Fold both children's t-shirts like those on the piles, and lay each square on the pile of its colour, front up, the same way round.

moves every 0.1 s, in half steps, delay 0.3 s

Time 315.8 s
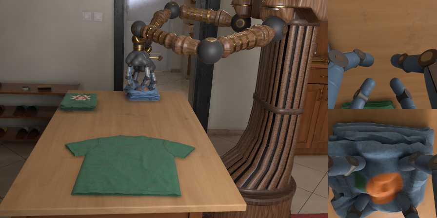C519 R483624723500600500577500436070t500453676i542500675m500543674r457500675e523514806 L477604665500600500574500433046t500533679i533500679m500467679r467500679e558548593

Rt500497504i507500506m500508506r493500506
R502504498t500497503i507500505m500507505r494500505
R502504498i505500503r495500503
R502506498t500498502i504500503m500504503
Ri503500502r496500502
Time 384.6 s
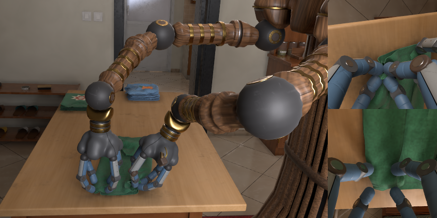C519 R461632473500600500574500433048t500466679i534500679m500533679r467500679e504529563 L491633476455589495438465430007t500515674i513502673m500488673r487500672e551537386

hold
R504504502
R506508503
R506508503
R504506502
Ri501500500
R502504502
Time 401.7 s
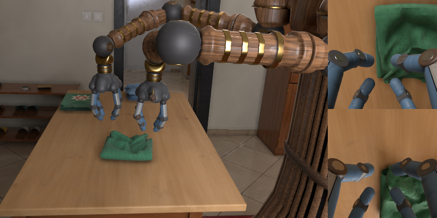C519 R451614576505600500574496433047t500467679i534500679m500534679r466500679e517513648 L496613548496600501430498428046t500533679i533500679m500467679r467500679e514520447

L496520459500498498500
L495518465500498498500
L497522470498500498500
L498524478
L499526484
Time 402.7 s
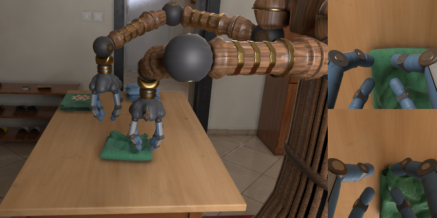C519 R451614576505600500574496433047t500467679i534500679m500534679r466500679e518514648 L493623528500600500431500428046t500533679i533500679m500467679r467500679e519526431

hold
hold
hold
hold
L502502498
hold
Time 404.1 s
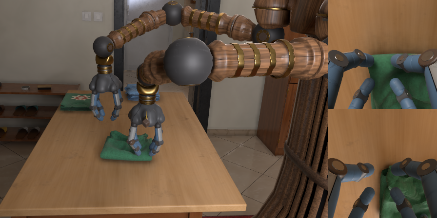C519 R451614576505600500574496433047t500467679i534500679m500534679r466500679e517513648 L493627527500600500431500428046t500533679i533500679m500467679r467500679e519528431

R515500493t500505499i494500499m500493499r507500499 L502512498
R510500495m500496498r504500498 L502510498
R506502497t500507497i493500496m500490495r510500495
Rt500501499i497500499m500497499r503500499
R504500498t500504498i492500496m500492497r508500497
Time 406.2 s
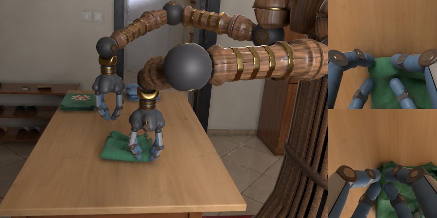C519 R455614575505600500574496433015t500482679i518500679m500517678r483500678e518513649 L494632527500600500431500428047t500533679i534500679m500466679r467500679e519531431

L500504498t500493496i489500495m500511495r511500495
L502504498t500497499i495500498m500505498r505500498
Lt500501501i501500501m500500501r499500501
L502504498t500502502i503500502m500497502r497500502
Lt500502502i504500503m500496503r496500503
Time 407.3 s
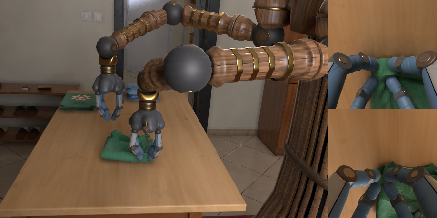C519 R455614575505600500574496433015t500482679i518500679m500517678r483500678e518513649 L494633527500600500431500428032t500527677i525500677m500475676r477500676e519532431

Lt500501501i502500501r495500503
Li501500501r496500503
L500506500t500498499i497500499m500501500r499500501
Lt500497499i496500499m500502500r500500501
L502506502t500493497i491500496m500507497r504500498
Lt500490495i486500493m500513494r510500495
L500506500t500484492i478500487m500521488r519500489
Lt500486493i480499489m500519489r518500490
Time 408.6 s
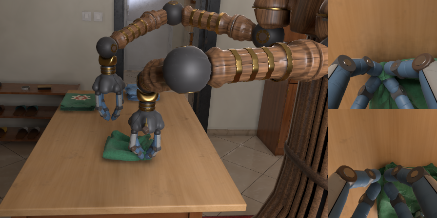C519 R455614575505600500574496433015t500482679i518500679m500517678r483500678e518513649 L493634528500600500431500428013t500518674i515501672m501485673r486501672e519532432

L502506498m499506498
Lt500495498i492499496m499509496r508500496
L502506500t500493497i491499495m499510495r509500495
Lt500487493i482499489m499519488r518500489
L500506500t500486492i481499488m499520487r519499488
Lt500486492i480499488m499521487r520499488
L502506500r520500487
L502506502i480499487
L500506502t500486491i479499487m499521486r521500487
hold
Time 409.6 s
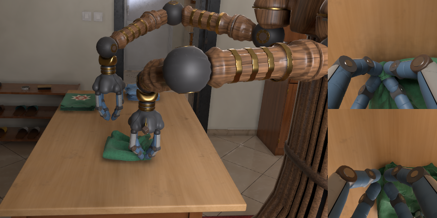C519 R455614575505600500574496433015t500482679i518500679m500517678r483500678e518513649 L493634528500600500431500428011t500517675i514501673m501485674r487500673e519533432

hold
L500506502t500485491
hold
hold
L502508500m499522486
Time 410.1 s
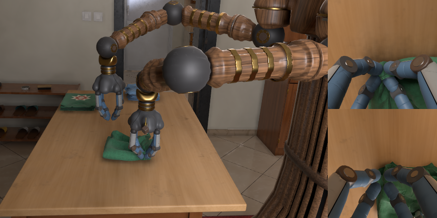C519 R455614575505600500574496433015t500482679i518500679m500517678r483500678e518513649 L493634529500600500431500428011t500517675i514501673m501486674r487501673e518533433

hold
L502506500
Lr521499486
L502506500
hold
L502506500
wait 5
R522496484496500498500 L502504500505500507500
R541492472492500497500e505498509 L504502498509500513500
R547490468490500497500e509498513 L504500496511500515500
R545492468486500495500e509502513 L504498498511498517500
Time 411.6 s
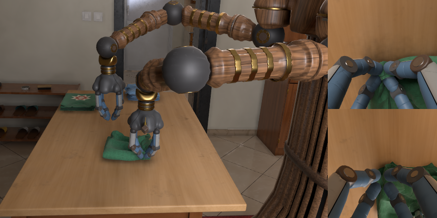C519 R455614575505600500574496433015t500482679i518500679m500517678r483500678e518513649 L492634529500600500431500428011t500517675i514502674m501486674r487501673e518533433

R543498468486500495500e509512515 L504500498511498517500
R541500470486500495500e509518517 L504500498509498515500
R541500470486500495500e509520517 L504500498509498515500
R539500471484500495500e509518515 L504498498509498517500
R539506471484500495500 L504500498511498517500
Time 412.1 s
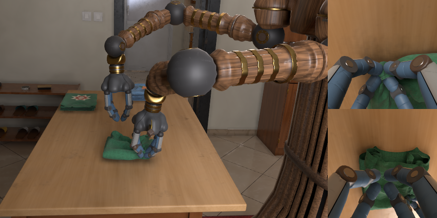C519 R466612566509599490574487434015t500482679i518500679m500517678r483500678e521513653 L492633529486599508432496427011t500517675i513501673m501486674r487501674e521533426

R539510469482498494500 L504500496511498517500
R539514467482498494500 L502500498509498517500t500485491
R535520469482500494500 L504500498509496517500
R530524475484500495500e507536511 L504500498509496515500i479499486r522499486
R526524482490500497500 L502502498507498513500
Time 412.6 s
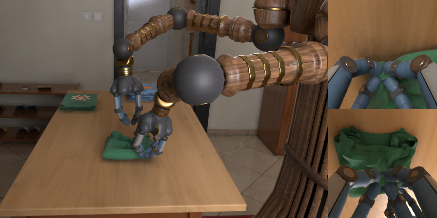C519 R477613558514596476573473437015t500482679i518500679m500517678r483500678e524520659 L492632529470594516434492425011t500516675i513501673m501486674r487501674e524535419

R519528490494500499500 L502502498503498508500m499522485
R513532493 L502502498503498506500
R508532497
R506528499502500500500 Lr522499485
R506522505504500502500e493494491
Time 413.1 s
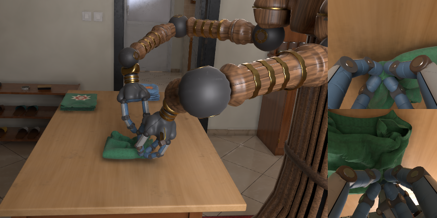C519 R485619551517592465572464441015t500482679i518500679m500517678r483500678e527529662 L492632529459589521437489423010t500516675i513501673m501486674r487501674e527540415

R505514510508500505500e496482498
R504510518511502507500e494474495 Le498488502
R504508526515502507500 L502500498
R503508530519502508500
R505512533519502508500
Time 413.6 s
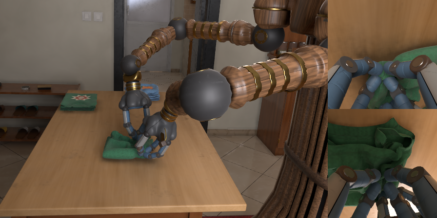C519 R486626553516593467573466440015t500482679i518500679m500517678r483500678e526531661 L492632529457588522438489423010t500516675i513501673m501486674r487501674e527542415

R505508533519502510500
R507508537521502510500
R509508539523500510500e491456485
R509508537521500510500e491458483
R507508531517500508500
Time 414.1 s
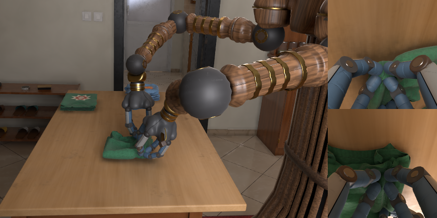C519 R486628562508598482573482434015t500482679i518500679m500517678r483500678e526522661 L492632529457588522438489423010t500516675i513501673m501486674r487501674e527540415

R506506525514500505500t500499500m502500500r499500501 Lt500485491
R503498516m504498499
R499492508t500498500i502500500m506497498r498500500 Lm499523485
R493484505m507496497r498500500 Li478499486
R488474501t500498500i503500500m502500499r497500500
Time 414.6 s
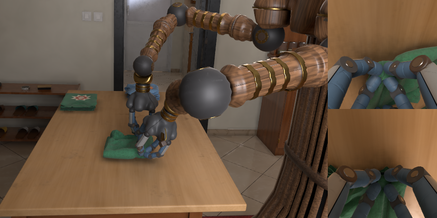C519 R487630571500600499574500432020t500482679i518500679m496522681r483500679e524514658 L492632530457588522437489423010t500516675i513501673m501486674r487500674e527541415

R484466499t500497500i503500500m499503500r497500500
R482460498e501472494 Lr523500485
R476454498t500496500i504500500m499504500r496500500e499468490 Lt500484490
R476454496
R486472497
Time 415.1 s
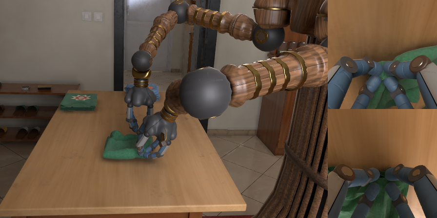C519 R485624573500600500574500432022t500479679i521500679m501520679r479500679e525511659 L492632529457588522438489423010t500516675i513501674m501486675r487500674e527540415

R496492500
hold
R502500498
R500500496t500497500i503500500m500503500r497500500
R491498483t500492500i508500500m500509500r492500500 L502502498498500500500
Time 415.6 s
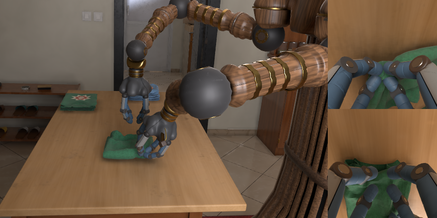C519 R480615573500600500574500433029t500475679i524500679m500524679r476500679e526506658 L492632529457588522438489423010t500516676i513501674m501486675r487500674e527540415

R479498470t500492500i508500500r492500500
R471496461i506500500 L502500498496500502500
R470496455r497500500e468502453 L502500498496500502500
R470496449e466500449 L502500500496500502500
R469496447e468506451 L502500500494498501500
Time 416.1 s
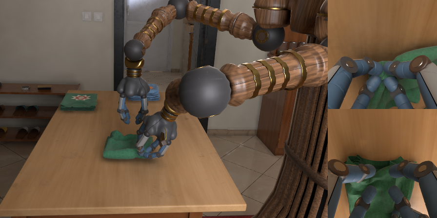C519 R477615570500600500574500432042t500469679i530500679m500530678r470500679e523507655 L492632529458588521438488423010t500516676i513501674m501486675r487500674e527540416

R471498445500502500500e467508445 L502500500494498499500
R473502443 L502502500494500499500
R475504444 L500502498494500501500
R479506444 L502502498494500501500
R483508446 L502500500494500499500
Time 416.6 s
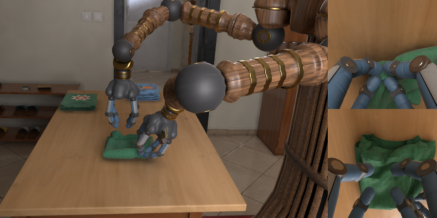C519 R468614556501600500573500432047t500467679i533500679m500533679r467500679e515508642 L492632529457589516438484423010t500516676i513501674m501486675r487500674e525539419

R485510448e478510450 L502500500494500499500
R488514453e480508450 L502500500494500501500
R492516457 L502500500494500501500
R495520461 L502500500494500501500
R497520468500502502500 L502500500494500501500
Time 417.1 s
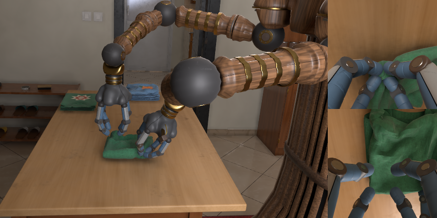C519 R462615540501600500573500432047t500467679i533500679m500533679r467500679e508513628 L492632529457590511438480424010t500516676i513501674m501486675r487500674e523537423

R498522474 L502502500494498501500
R500522478 L502502500494498499500m499523484
R504524482 L502502500494500499500
R503524488e495508484 L502500500
R503522492 L502500500496500502500
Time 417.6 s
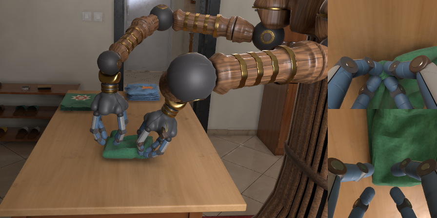C519 R460621531500600501573500431047t500467679i533500679m500533679r467500679e505517618 L492631529456589506439474425010t500516676i513501674m501486675r487500674e521535427

R503518494
R502510496 L502502500498500500500
hold
hold
R504508500i501500500m500501500r499500500
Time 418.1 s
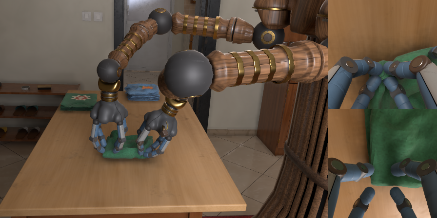C519 R460627527500600500573500431047t500467679i533500679m500533679r467500679e503521615 L492631529456590502439471426010t500516676i513501674m501486675r487501674e519534430

R504516500
R504520502
R502518502
R502510500
hold
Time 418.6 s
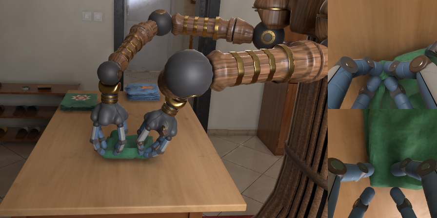C519 R461629527500600500573500431047t500467679i533500679m500534679r466500679e503522615 L492631529456590502439471427010t500516676i513501674m501486675r487501674e519534430

hold
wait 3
R502502502
hold
Ri501499500
R502502500
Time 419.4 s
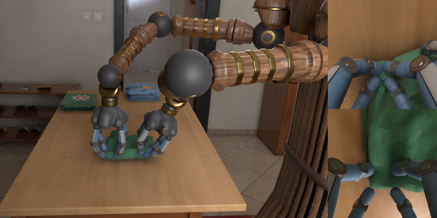C519 R461631527500600500573500431048t500467679i533500679m500534679r466500679e503524615 L492632529456590502439471427010t500516676i513501674m501486675r487501674e519534430

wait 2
Rt500499500i501500501
R502504500
hold
R502506500
R502506498
R502508498
R502508500
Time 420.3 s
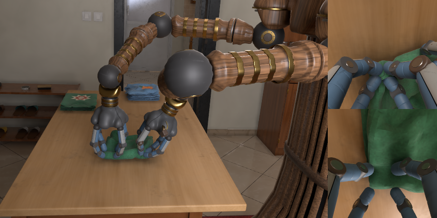C519 R461631528500600500573500431048t500466679i534500679m500534679r466500679e503524615 L492632529456590502439471427010t500516676i513501674m501486675r487501674e519534430

hold
Ri500501500
R502506500m499500500
Rt500501500i499501500m499499500r501500500
R502506500t500503499i495500498m500496498r505500498
R502506502t500508497i488500495m500488495r512500495
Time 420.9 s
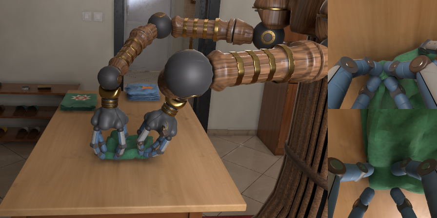C519 R461632528500600500573500431048t500466679i534500679m500534679r466500679e503525615 L492631529456590502439471427010t500516676i513501674m501486675r487501674e519534430

Rt500513494i481500491m500481491r519500491
R502506500i484500493m500484493r515500493
R502506500t500505498i492500497m500492497r508500497
Rt500500501i499500501m500500501r499500501
R500504500t500497502i502500502m501504503r495500503
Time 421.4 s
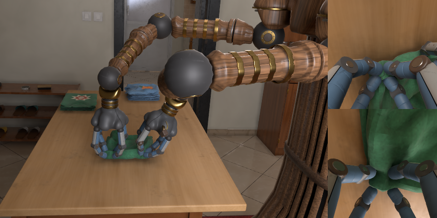C519 R461633528500600501573500431030t500474676i524500674m500524674r477500674e503525615 L492632529456590502439471427010t500516676i513501674m501486675r487501674e519534430

R500506500t500497502i504500503m501505503r494500504
R502506500t500496502i505500503m501506503r494500504
R502506500t500496502i506500503m500505503r494500503
Ri506500503m500505502r495500502
Rt500497502m500503502
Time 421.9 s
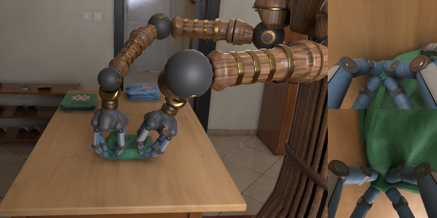C519 R461634528500600500573500431026t500476675i520500674m500521674r479500674e503526615 L492631529456590502439471427010t500516676i513501674m501486675r487501674e519534430

R502508502t500499501i503500502m500500501r501500500
Rt500500501i501500501m500497499r503500499
R502506504t500504499i495500499m500491496r510500496
R504506504t500509496i489500495m500484492r516500492
Rt500515492i480499489m500476486r523500487
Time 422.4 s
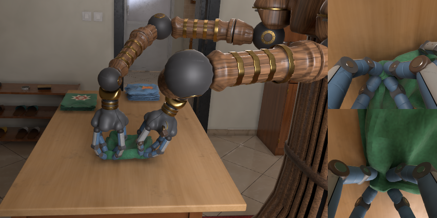C519 R461634528500600500573500431032t500475676i521500674m500526677r474500677e503526615 L492632529456590502439471427010t500516676i513501674m501486675r487501674e519534430

R502506502t500514493i481499489r520500489
R502506502t500513493i481500489m501480488r517500489
Rr518500489
R502506502
Ri482500489
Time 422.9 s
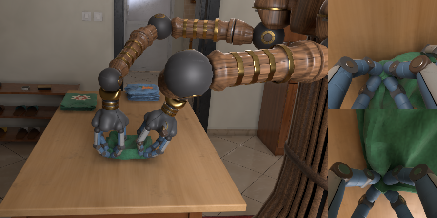C519 R461634528500600500573500431014t500482673i515500672m498516673r486500672e503526615 L492632529456590502439471427010t500516676i513501674m501486675r487501674e519534430

Ri481500489m502480488
hold
R502508504t500512493m502480487
Rr519500488
R502506504
hold
R502506504
R501508506m502479487
hold
R502506504
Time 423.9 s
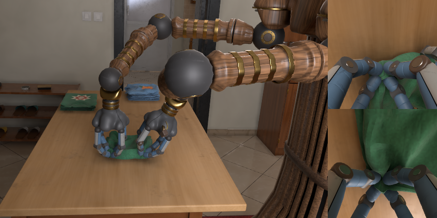C519 R461634529500600500573500431014t500483674i514500672m498516673r486500673e503526616 L492632529456590502439471426010t500516676i513501674m501486675r487501674e519534430

R501506506
R501508506t500513493
hold
hold
Ri481500488r520500488
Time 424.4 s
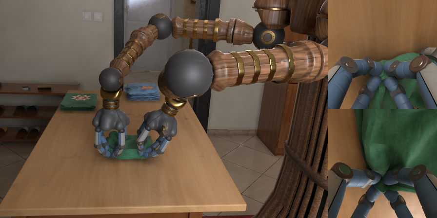C519 R462634529500600500573500431013t500483674i514499672m498516674r486500673e504526617 L492632529456590502439471427010t500516676i513501674m501486675r487501674e519534430

Ri480500488
hold
Rt500513492m502478486r520500487
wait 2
R502502504498500500500 L502496500498500500500
R502496504496500500500 L502492502496500502500
R501492506496500500500 L502488504494500501500
R502486504494500501500 L502486502492500499500
R502482502494500501500 L502486502492500499500
R502480502494500501500t500514492 L502486502492500501500
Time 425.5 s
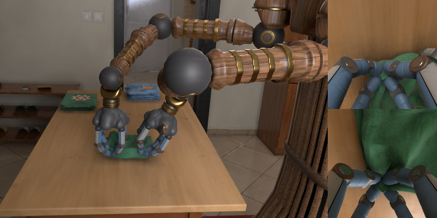C519 R462633530500600498573498431013t500483674i514500673m498516674r486500673e504526618 L492630529456590500439470427010t500516676i513501674m501486675r487501674e519533431

R502476504492500501500 L502484502490502501500
R502474504490500499500e510490527 L502480504488502501500
R502472504488500499500i480500487r521500487e510492527 L501478506488500501500
R501472506488500501500e513492533 L502476504488500501500
R501470506488500501500 L502472504486500501500e493468536
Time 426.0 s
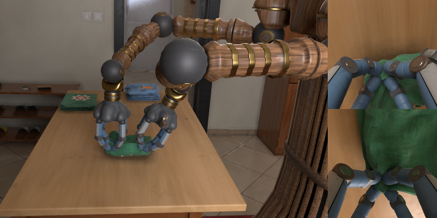C519 R462627531500600491573494431013t500484674i514500673m498516674r486500673e506525624 L492626530456589493438464431010t500516676i513501674m501486675r487501674e517529437

R502468504488500501500i479500487m502477485r521500486 L501468506486500501500e493460536
R501466506486500503500 L501466506486500503500
R502466504486500503500 L502468504486500503500
R502466504486500501500 L504468504486500501500
R502466502486500501500t500514492 L500466500486500501500
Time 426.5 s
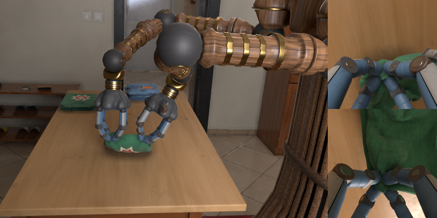C519 R462618532499598480573487433013t500484674i514500673m498516674r486500674e509522633 L492617531455587482438455436010t500516676i513501674m501486675r487501674e515521446

R502466500486500501500 L502464500486500503500
R500464498486500501500 L502462500486500503500
R500460500486502503500i479500486r522500485e514498523 L500460500486500501500
R498458500486502503500t500514491e516496526 L498460498486500501500e504460526
R496458500486502503500e514502523 L496458496484502503500e504460526
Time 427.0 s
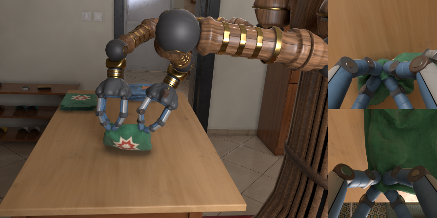C519 R461608533498594467573479435012t500484675i513500673m498516675r486500674e514523644 L492607532453584471438446443010t500516676i513501674m501486674r487501674e514514455

R496458498484502503500e514506521 L494456497484502503500e504466524
R494460497484502501500e514510521 L494460495486502501500e504472518
R492460497486502501500 L492460497486502501500e506468523
R492466497486502503500 L490464495486502503500
R490468495484504503500 L490468495484502503500
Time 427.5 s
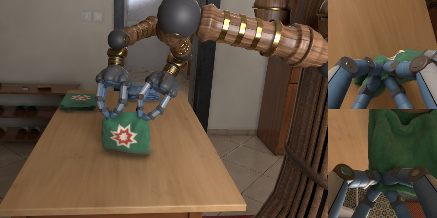C519 R460596532495589454572471437012t500484675i513500673m498516675r486500674e519523651 L490595531452578460438438452010t500516676i513501674m500486674r487501674e514505462

R484472495486504503500 L487472493484502503500
R479474492486504505500 L479474488486502503500
R471476485484504505500e498516498 L470476481486504503500
R462476479484504503500 L460476476486504505500
R452478474486504503500 L454478472486504505500
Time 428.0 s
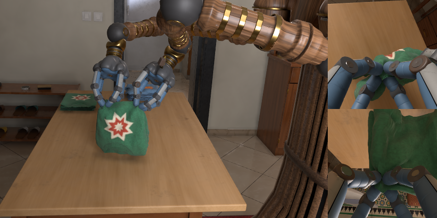C519 R456587531492581442571464439012t500484674i513500673m498516675r486500674e522527656 L486586529450571450438431463010t500516676i513501674m500486674r487501674e516499468

R448480473486506505500 L451480469486504505500e506478497
R446482471486506505500 L447482467486506505500e506478497
R446486471486506505500 L447484467486506505500e505484492
R448490471486506505500 L449490467486506505500e503492494
R450492471486506505500 L449492467488506505500e502492496
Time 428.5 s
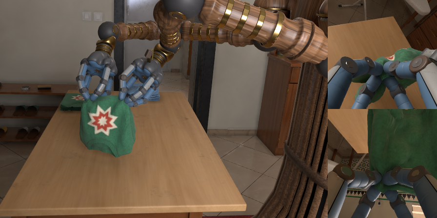C519 R444580525488573433570458442012t500484674i513500673m498516675r486500674e520533653 L475580523447563444439425474010t500516676i513501674m500486674r487501674e517494468

R452494474488506505500 L453494470488506503500e502492496
R456498472488504503500 L455496470488504503500e502496496
R456500474488504503500 L456498470490504505500e500500498
R456500474488506503500 L456500470490504505500e500500496
R456496472488506505500 L455500470490506503500
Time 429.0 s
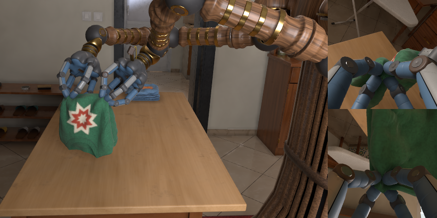C519 R428577517482562424568452445012t500484674i513500673m498516675r486500674e515540645 L458576513442553438440421489010t500516676i513501674m500486674r487501674e518491466

R456500472490506505500 L455500470490506503500
R454498472490506503500e480512452 L456498470490504503500
R456500472490504503500 L457500468490504503500
R456500470490504503500 L457502468492504503500
R456502470490506503500 L455502468492504503500
